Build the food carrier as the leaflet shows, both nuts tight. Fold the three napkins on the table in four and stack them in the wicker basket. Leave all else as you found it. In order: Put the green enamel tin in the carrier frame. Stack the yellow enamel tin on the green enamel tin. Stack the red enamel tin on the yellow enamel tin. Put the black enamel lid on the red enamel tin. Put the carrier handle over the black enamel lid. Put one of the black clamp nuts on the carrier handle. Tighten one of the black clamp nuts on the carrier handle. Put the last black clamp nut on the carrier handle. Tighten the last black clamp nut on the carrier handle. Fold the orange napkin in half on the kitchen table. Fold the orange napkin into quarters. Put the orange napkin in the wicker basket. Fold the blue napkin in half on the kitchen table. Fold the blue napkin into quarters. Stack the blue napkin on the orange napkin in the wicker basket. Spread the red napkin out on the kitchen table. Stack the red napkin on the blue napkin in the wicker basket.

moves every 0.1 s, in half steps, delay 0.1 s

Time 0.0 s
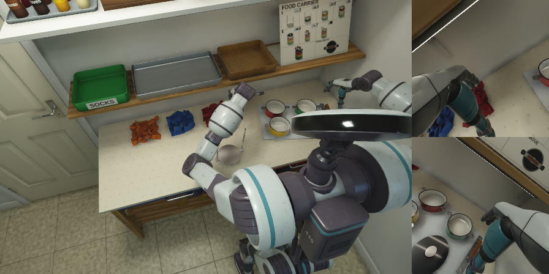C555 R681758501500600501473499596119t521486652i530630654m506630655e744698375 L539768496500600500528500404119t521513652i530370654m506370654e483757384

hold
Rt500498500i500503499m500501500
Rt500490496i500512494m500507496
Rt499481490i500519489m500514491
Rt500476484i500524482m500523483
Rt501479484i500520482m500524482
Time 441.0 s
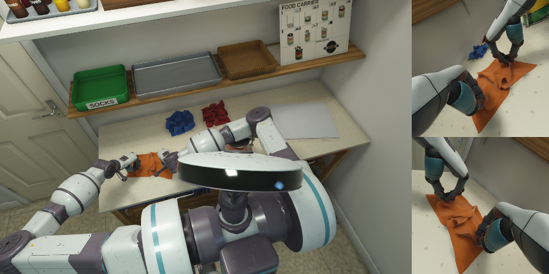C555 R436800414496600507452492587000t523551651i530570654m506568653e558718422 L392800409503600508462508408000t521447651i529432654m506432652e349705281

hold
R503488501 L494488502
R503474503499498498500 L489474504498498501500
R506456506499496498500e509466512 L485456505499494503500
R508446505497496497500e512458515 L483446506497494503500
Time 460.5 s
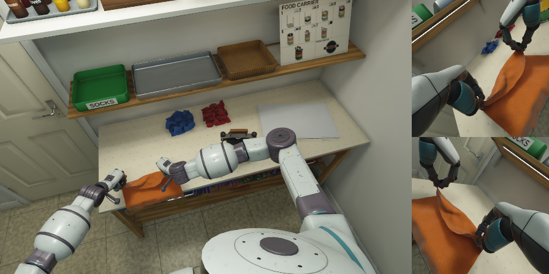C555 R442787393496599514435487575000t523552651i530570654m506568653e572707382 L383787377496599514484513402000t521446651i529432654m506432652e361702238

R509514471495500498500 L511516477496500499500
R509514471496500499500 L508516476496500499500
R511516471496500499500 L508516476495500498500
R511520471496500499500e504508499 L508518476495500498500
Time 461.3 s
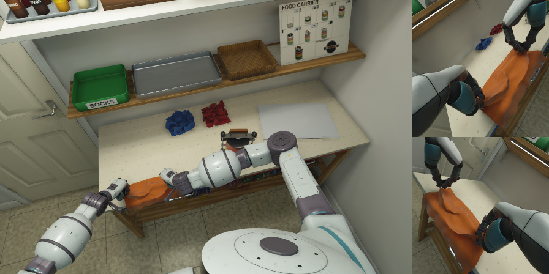C555 R446794381497600508435492576000t523552651i530570654m506568653e575712381 L387794367498600508484507402000t521446651i529432654m506432652e361702233

R505514485497500499500 L504512488
R504510492 L504508492497500499500
R501502497
L500500500
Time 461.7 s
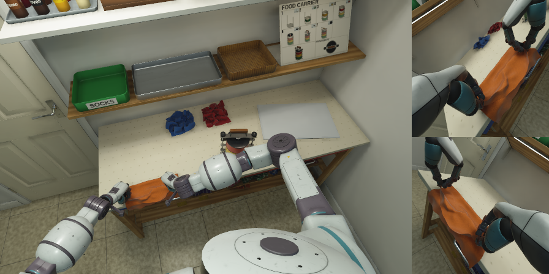C555 R447797378498600507435494576000t523552651i530570654m506568653e575714380 L388797364498600507484507402000t521446651i529432654m506432652e361701233

hold
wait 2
R502504499 L499504498
R504508499 L499508498
R506512498 L497514497
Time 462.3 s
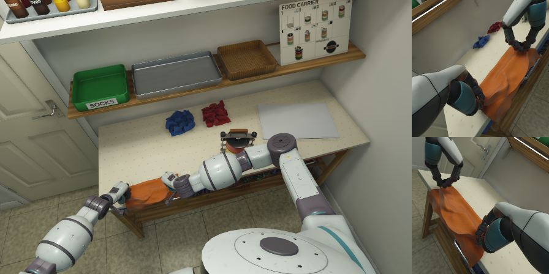C555 R448797378498600507435494576000t523552651i530570654m506568653e575714380 L388797364498600506484506401000t521446651i529432654m506432652e361701233

R506514500 L496516495
R508518499 L496518495
R508518499 L498516494
R508516499 L498516494
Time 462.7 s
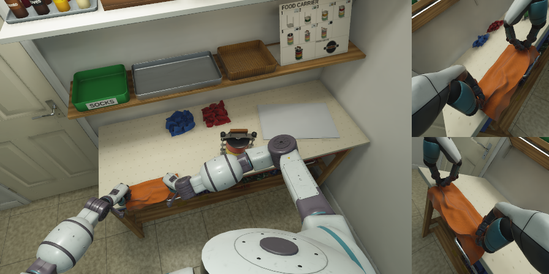C555 R449800377499600507435494576000t523552651i530570654m506568653e576716379 L388800363498600506484506401000t521446651i529432654m506432652e361702233

R506516498e504504499 L496516495
R506514498 L497514497
R504510499 L499510498
L499506498
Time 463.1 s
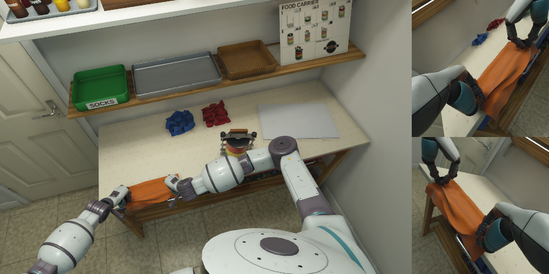C555 R450804377498600507435494576000t523552651i530570654m506568653e577717379 L387804362498600506484506401000t521446651i529432654m506432652e361702233

hold
Li500515494
hold
hold
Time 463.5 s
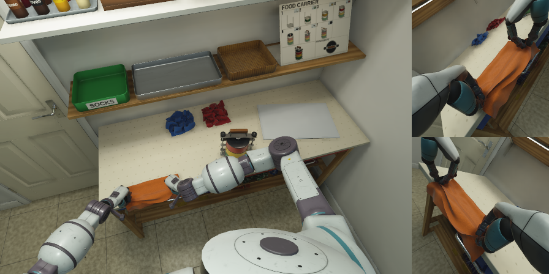C555 R451804377498600507435494576000t523552651i530570654m506568653e577717379 L387804362498600506484506401000t521447651i529432654m506432652e361703233

Lt503482493
hold
hold
Lm500504498
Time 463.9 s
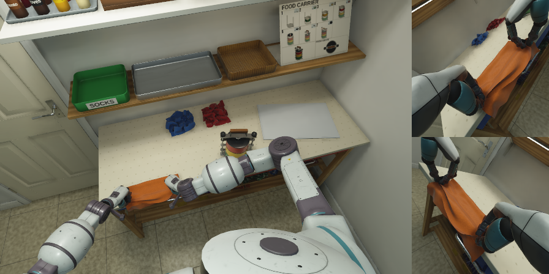C555 R451804377498600507435494576000t523552651i530570654m506568653e577717379 L387804362498600506484506401000t520446651i529432654m506432652e361703233

Li500516494
hold
Lt504482492m500504499
Lt504481492
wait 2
Rt501510496i500492496m500500499 Lt503492496i500507497m500498500
Rt499491500i500507499m500512500 Lt501511501i501491500m500487502
Rt499477502i500516500m500513500 Lt501525502i501481501m500486501
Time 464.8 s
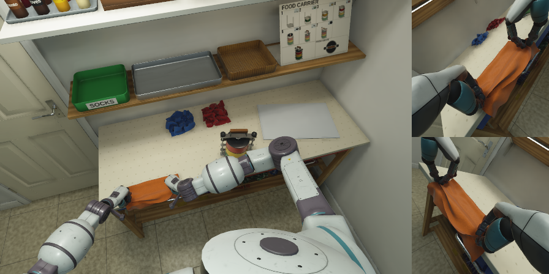C555 R451804377498600507435494576000t523552651i530570654m506570654e577717379 L387804362498600506484506401000t521447651i529432654m506432653e361703233

Rt499474502i500519501m500516501 Lt501527503i500478501m500485501
Rt499481502i500514501m500512501 Lt500519502i500485501m500488501
Rt500493500 Lt500507500
Rt500499500i500501500 Li500499500
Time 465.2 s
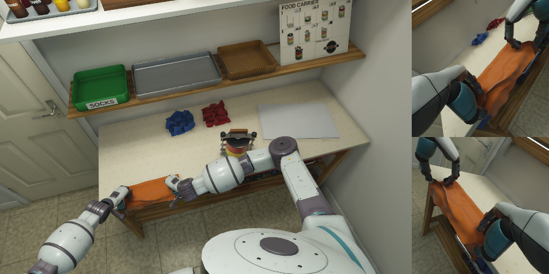C555 R451804377498600507435494576041t521527653i530589655m506587654e577717379 L387804362498600506484506401040t521473654i530411655m506414654e361703233

hold
hold
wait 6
R500498500
R500492500 L500492500
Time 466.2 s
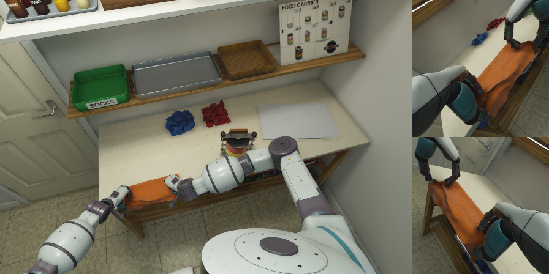C555 R451804377498600507435494576042t521527653i530589655m506589654e577717379 L387804362498600506484506401041t522473653i530411655m506411655e361703233

R498486501500498500500 L500484500
R495480504501494502500 L503480497504498499500
R491478505499488503500 L507480491506496498500
R486470509499482503500e504466511 L510474486509492497500
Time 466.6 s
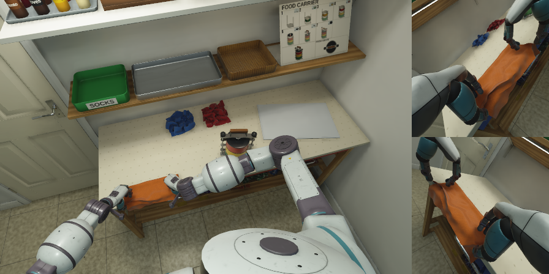C555 R450802377498600507433493574042t521527653i530589655m506589654e578716379 L387802362499600507484507401041t522473653i530411655m506411655e361701231

R481462513499476503500 L511464483511490496500
R480458516497474503500 L513460483513490495500
R482460515496474501500 L514464480511490496500
R486466514498478501500 L514470485509492497500
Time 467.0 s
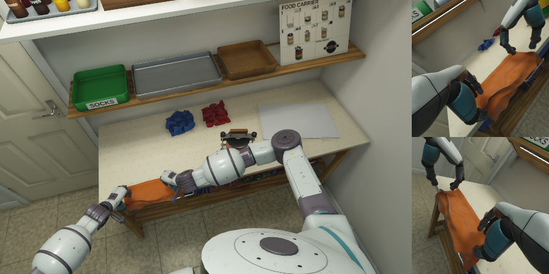C555 R447794380495600505423493563042t521527653i530589655m506589654e579708382 L390795359500599515491515402041t522473653i530411655m506411655e361697225

R489476510499484503500 L509478490508494497500
R495490504 L504490494504496499500
R499496503
hold
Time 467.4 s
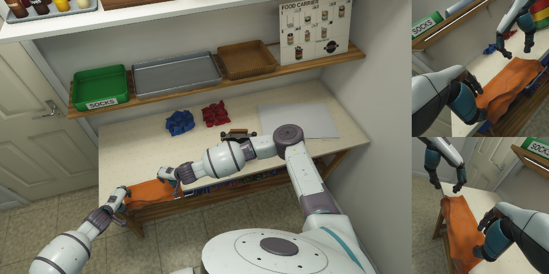C555 R444789381494600504416493553042t521527653i530589655m506589654e579702383 L392790356501598520496520402041t522473653i530411655m506411655e361694220

hold
hold
R496500501500496500500t500497500i500503500m500503500e494488502 L508504499507496502500t500503500i500497500m500497500
R493500505500490500500 L518508498513492502500t500507500i500494500m500493500
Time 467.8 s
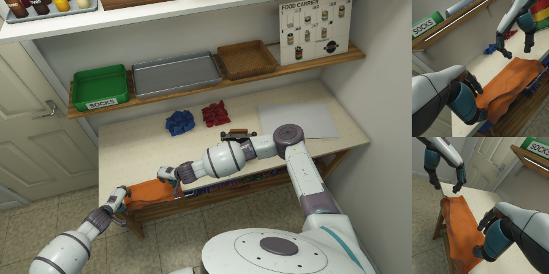C555 R444789382494600504416493553042t521527653i530589655m506589654e579702383 L392790357501598521497521402041t522473653i530411655m506411655e361694220

R488500507500486500500 L526512495518490502500t500510500i500491500m500490500
R486500509500484500500 L528514496520490501500t500511500i500489500m500489500
R484500508500482500500 L535516496522488503500t500512500i500489500m500489500
R482502509500480500500 L537518495525484504500t500509500i500491500m500492500
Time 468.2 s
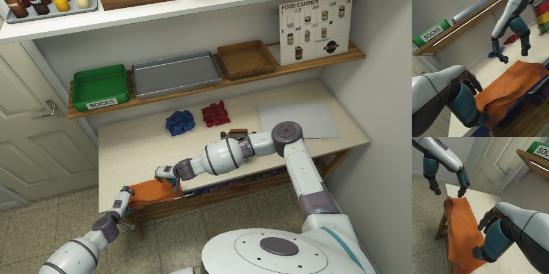C555 R441789383494600504410493544047t521525653i530592655m506592654e577699384 L397792356498594533503533406063t521483653i530400655m506400655e361697218

R477502508498478501500 L541520496529484502500e513554495
R475500513498478501500 L540522498531484504500e518566496
R474502511500478500500 L540524500531484504500
R474502509500478500500 L540528498529482502500
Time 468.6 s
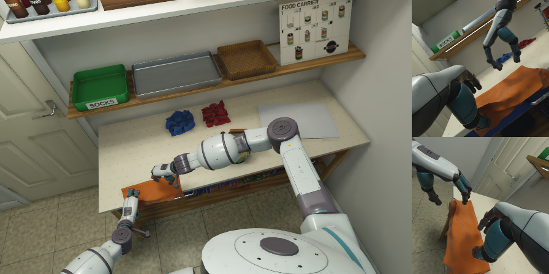C555 R437790385493600502405493529047t521524653i530592655m506592654e572693385 L405796356490586550513551415076t521490653i530393655m506394655e364708217

R474502511500478500500 L540528498529482504500
R472500512500476500500e457472498 L539528501530484506500
R471504513499474498500e464498496 L539530501529486509500
R468506512497474499500e474530492 L537534502529486509500
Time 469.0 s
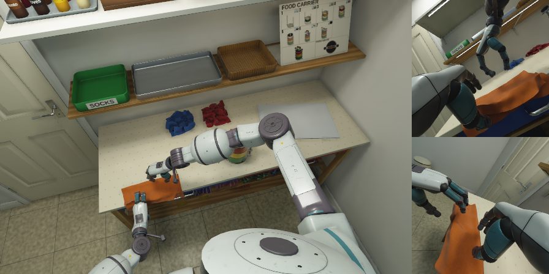C555 R432790387493600502401493514047t521524653i530592655m506592654e563686384 L412801357483575564519566428077t521491653i530393655m506394655e371727216

R465510510498472501500e480556490 L537536504529486511500
R465512510500472500500 L536538504529488511500
R465518510500472500500 L536538504529488511500
R459514510500470500500 L534538505530488513500
